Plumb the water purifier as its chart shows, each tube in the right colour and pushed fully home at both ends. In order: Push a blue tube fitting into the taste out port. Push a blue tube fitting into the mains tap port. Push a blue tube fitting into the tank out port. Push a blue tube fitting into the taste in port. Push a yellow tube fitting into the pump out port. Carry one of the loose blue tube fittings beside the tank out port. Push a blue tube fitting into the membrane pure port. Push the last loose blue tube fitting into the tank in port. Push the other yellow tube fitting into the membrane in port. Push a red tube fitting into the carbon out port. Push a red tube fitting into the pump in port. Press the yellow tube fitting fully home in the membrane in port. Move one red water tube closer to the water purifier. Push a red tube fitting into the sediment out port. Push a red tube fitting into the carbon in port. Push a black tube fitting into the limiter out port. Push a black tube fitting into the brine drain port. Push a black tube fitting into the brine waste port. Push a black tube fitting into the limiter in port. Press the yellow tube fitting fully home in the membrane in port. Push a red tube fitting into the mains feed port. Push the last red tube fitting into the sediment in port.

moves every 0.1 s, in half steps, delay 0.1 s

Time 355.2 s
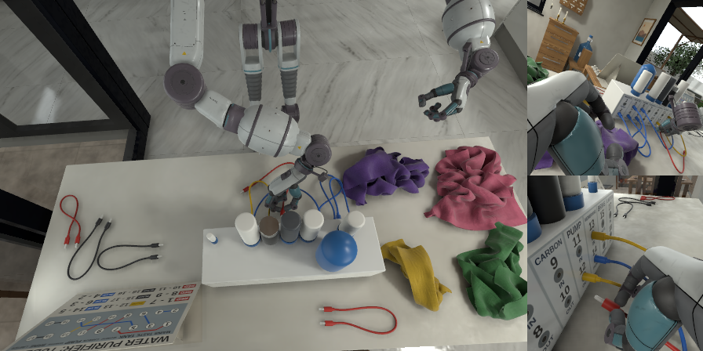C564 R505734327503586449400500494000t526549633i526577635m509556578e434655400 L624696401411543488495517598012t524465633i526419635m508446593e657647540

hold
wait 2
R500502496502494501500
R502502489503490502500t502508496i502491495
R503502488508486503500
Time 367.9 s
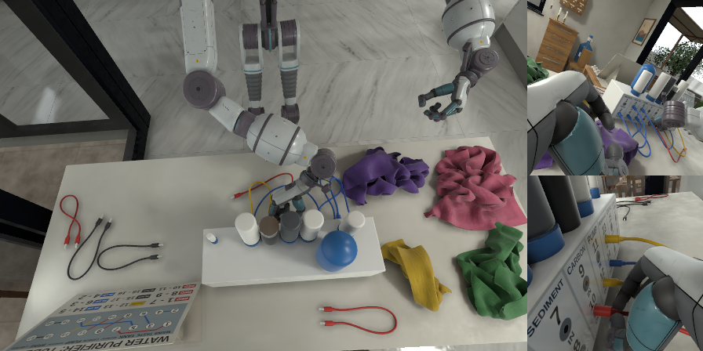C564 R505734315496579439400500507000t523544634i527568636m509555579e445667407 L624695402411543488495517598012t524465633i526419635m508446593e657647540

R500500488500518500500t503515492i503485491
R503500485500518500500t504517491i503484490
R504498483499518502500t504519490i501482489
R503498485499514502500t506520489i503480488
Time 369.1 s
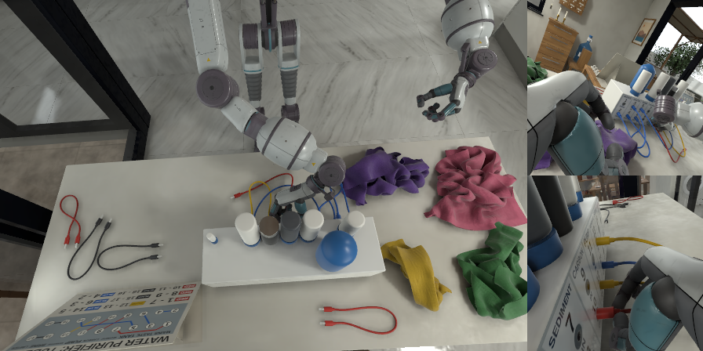C564 R505735315486578439403500523000t520547633i528567635m509555579e454668408 L620696400411544487494517598012t524465633i526419635m508446593e657647539

R500500500t503490502i498512500m500501510 L424516475503492495500e502500489
R501488503500492500500t504489502i498514501m499500512 L411516472504492493500e505500482
R500480507500484500500t504489502i498513501m499501510 L405516470504492493500
R493478522502478501500t502495500i499504501m500500504 L401518469504492493500
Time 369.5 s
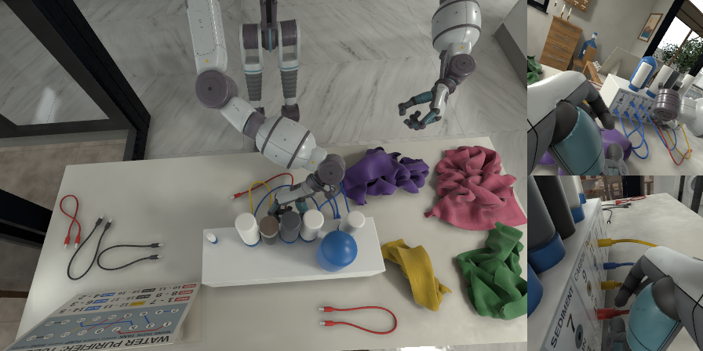C564 R505733316490578439401500517011t524536634i526581635m508555593e450669408 L602700394413548484490514598012t524465633i526419635m508446593e658646535

R492464531500472500500t500499499 L400514467503492495500
R487462539500468500500t499501499i500498500m500499498 L406514468503492495500e517478440
R486466541497468501500e410510518 L414516471503492495500
R484464532497472501500t500501500e424518525 L430512476503494495500
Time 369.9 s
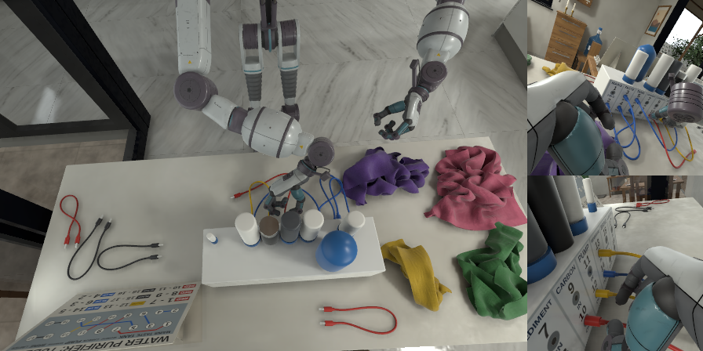C564 R504726322501578438400500498012t524535633i526581635m508554593e437669408 L585703388416551482486513598012t524465633i526419635m508446593e661644526

R484474525497478501500e439520525 L444512483503496495500
R484476518497482501500e448516521 L453508484500496496500
R483478515497484501500e453514522 L456506484502496497500
R482478517496484500500e452514524 L456508486501496498500
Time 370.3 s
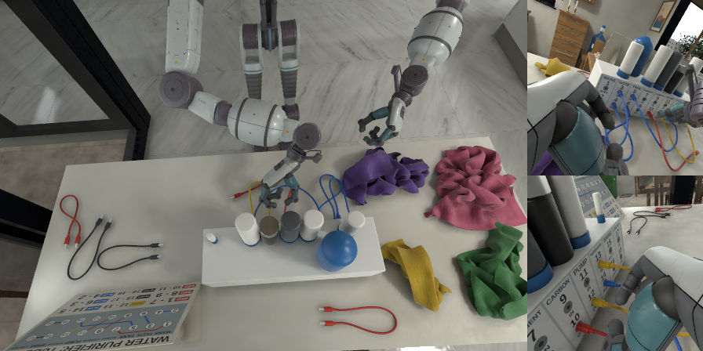C564 R501720327511577437402499482011t524535633i526581635m508554593e423672413 L572706384418553480483511598012t524465633i526419635m508446593e663641515

R481474514496484500500e452510524 L458504485501496498500
R477476514496484500500e449504520 L455508488502496497500
R478476512496484500500 L459506486502496497500e501488451
R478476512496484500500 L461510487502496497500e495502459
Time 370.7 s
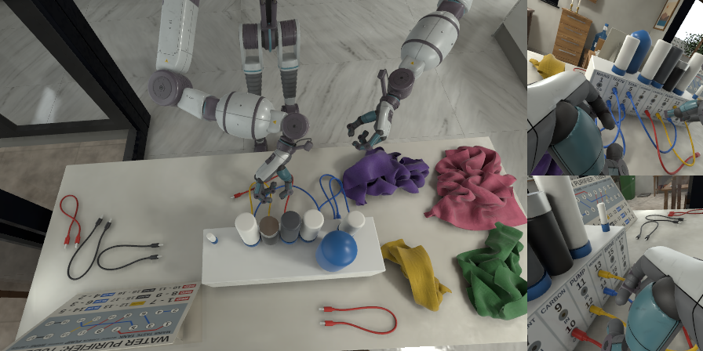C564 R497714331519575437405498469011t524535633i526581635m508554593e410674418 L562707380419555478480510598012t524465633i526419635m508446593e664638502

R470468514493478500500 L444512483502496497500e488516452
R454456520491472499500 L425512476503496495500e480530439
R444448524489466498500 L407516471506494494500
R439446525489464498500 L401518469506492494500
